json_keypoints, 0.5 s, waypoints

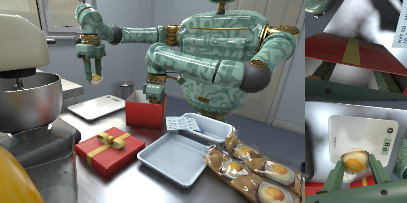R 568 -301 151, 0 0 -100, -95 -31 0, 48. L 486 -52 37, 1 -1 -100, 89 46 1, 68. Camera 972 316 327, -73 -57 -37, -63 78 3
{"right": {"points": [567.3, -301.5, 270.9, 599.8, -290.8, 151.0, 535.3, -312.0, 150.9]}, "left": {"points": [484.6, -51.3, 157.2, 525.4, -32.0, 37.6, 446.8, -72.5, 36.9]}}

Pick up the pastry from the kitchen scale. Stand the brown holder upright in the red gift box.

{"right": {"points": [567.3, -301.4, 271.2, 598.9, -291.1, 151.3, 536.2, -311.7, 151.1]}, "left": {"points": [485.2, -51.1, 157.2, 523.2, -33.3, 37.5, 450.0, -71.0, 37.0]}}
